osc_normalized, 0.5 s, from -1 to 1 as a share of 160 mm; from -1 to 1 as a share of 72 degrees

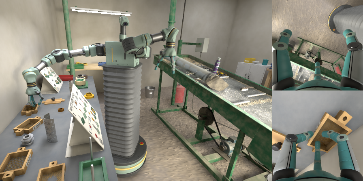R 505 -569 55, 0 0 -100, 64 -77 0, 28, tips 0 -22 146, 19 11 146, -19 11 146. L 293 430 381, 0 0 -100, 0 -100 0, 142, tips 0 82 147, 71 -41 147, -71 -41 147. Base. Camera 1336 484 572, -91 -24 -33, -27 96 3

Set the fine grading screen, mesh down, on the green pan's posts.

[-0.003, 0.004, -0.141, 0.000, 0.000, 0.000, 0.71, 0.000, 0.025, 0.003, -0.008, -0.003, 0.009, 0.012, -0.006, 0.012, 0.002, -0.001, 0.000, 0.000, 0.000, 0.000, -1.00, 0.000, 0.000, 0.000, 0.000, 0.000, 0.000, 0.000, 0.000, 0.000, 0.000, 0.000, 0.000]
